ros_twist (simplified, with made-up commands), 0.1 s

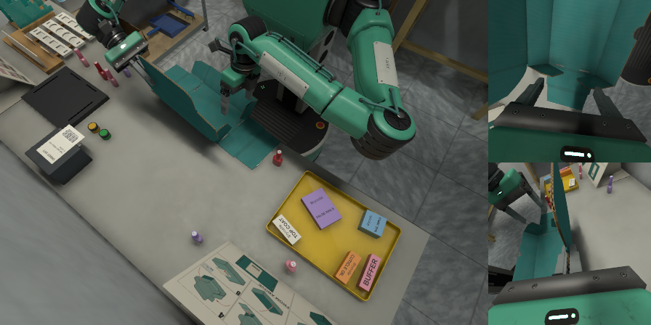R 593 -90 175, -5 82 -56, 100 -1 -10, 2. L 463 114 123, 21 -1 -98, -98 1 -21, 94. Base. Camera 832 481 752, -33 -31 -89, -67 74 -1

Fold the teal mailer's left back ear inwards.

right_twist: {linear: {x: -0.001, y: 0.007, z: 0.001}, angular: {x: 0.00, y: 0.00, z: 0.00}}
right_gripper: {position: 0.000}
left_twist: {linear: {x: -0.010, y: -0.163, z: -0.042}, angular: {x: 0.00, y: 0.31, z: 0.00}}
left_gripper: {position: 0.094}
cmd_vel: {linear: {x: 0.000, y: 0.000}, angular: {z: 0.00}}
